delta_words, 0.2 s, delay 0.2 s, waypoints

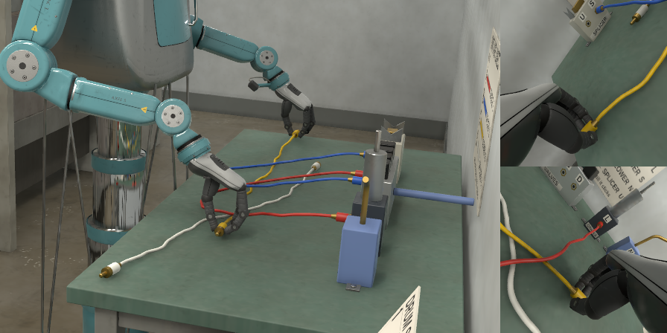R -17 541 1405, -1 99 -14, 98 -2 -21, 13, tips 15 31 124, 21 59 125, 4 59 125. L 165 541 2162, 6 99 12, -94 2 34, 13, tips 15 -31 124, 21 -59 125, 4 -59 125. Base. Camera 567, 2 29 96, 100 -6 0

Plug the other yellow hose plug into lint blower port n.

R left 59 up 67 near 13 tipnear 2 cw 1 tipleft 8 close 11t501513496i500491497m501495498 L left 57 up 67 near 20 tipaway 6 ccw 4 tipleft 6 close 13t502481493i499512495m500506497 B501500500
